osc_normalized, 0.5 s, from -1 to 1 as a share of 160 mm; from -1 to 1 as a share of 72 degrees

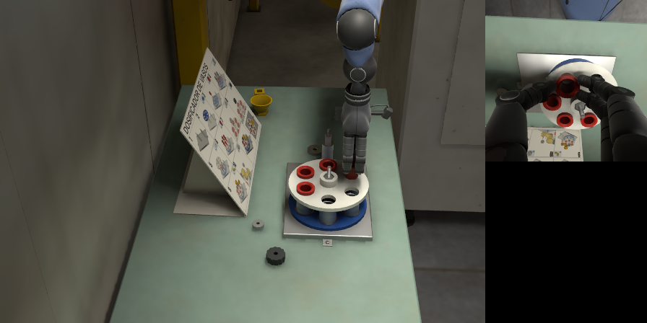R 565 -163 956, 0 1 -100, -6 100 1, 35, tips 0 -29 175, 15 29 177, -15 28 177. Base. Camera 567 1258 2009, 15 -79 -60, -99 -17 -3

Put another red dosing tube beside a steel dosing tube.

[0.003, -0.001, -0.069, 0.000, 0.000, 0.000, 0.73, 0.000, 0.000, 0.000, 0.000, 0.000, 0.000, 0.000, 0.000, 0.000, 0.000, 0.000, 0.000]
